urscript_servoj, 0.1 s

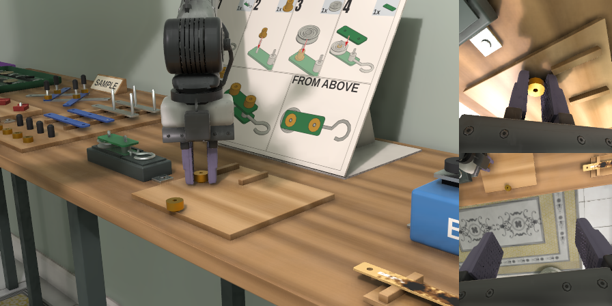R joints 41 16 -61 99 -123 84 -28, 446 36 306, -5 40 -92, 100 5 -3, 94. L joints -3 33 -46 93 22 -67 3, 265 235 23, 0 0 -100, 63 78 0, 20. Torso joints 635. Camera 940 -272 291, -74 61 -28, 65 76 -4
servoj([0.7233, 0.2847, -1.0686, 1.7217, -2.1443, 1.4607, -0.4807]) # right
rq_move(0) # right
servoj([-0.0525, 0.5833, -0.7956, 1.6247, 0.3881, -1.1776, 0.0589]) # left
rq_move(202) # left
set_torso([0.635])

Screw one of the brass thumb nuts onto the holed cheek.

servoj([-0.0666, 0.5970, -0.7787, 1.6751, 0.3885, -1.2111, 0.0938]) # left
rq_move(254) # left
